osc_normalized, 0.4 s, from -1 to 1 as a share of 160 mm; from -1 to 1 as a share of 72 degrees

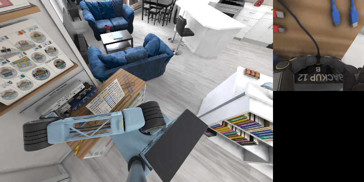R 715 583 879, 31 16 -94, -30 95 6, 8, tips 0 -17 158, 30 126 155, 0 14 159, -30 125 156. Base. Camera -8 158 1899, 41 -35 -84, -65 -76 0

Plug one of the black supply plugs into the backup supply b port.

[-0.034, -0.016, 0.030, 0.000, 0.000, 0.000, 0.92, 0.000, -0.106, 0.064, 0.000, -0.003, -0.001, 0.000, 0.149, 0.108, 0.000, -0.005, -0.002, 0.000, 0.000, 0.000]
